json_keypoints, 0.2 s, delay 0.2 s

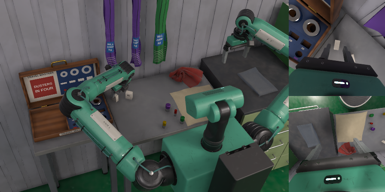R 442 -364 319, 0 0 -100, -1 100 0, 110. L 673 161 61, 30 15 -94, 42 -91 -1, 43. Base. Camera -528 555 1282, 65 -30 -70, -40 -92 3
{"right": {"points": [442.2, -363.6, 439.5, 442.4, -428.9, 319.7, 441.2, -298.9, 319.3]}, "left": {"points": [637.0, 143.3, 174.1, 686.4, 132.6, 60.9, 659.9, 189.3, 61.3]}, "base": [0.0, 0.0, 0.000]}

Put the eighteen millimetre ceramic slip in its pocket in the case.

{"right": {"points": [442.4, -363.5, 439.4, 442.6, -428.8, 319.6, 441.5, -298.8, 319.3]}, "left": {"points": [646.5, 147.9, 149.3, 695.9, 137.2, 36.0, 669.4, 193.9, 36.4]}, "base": [0.0, 0.2, 0.000]}
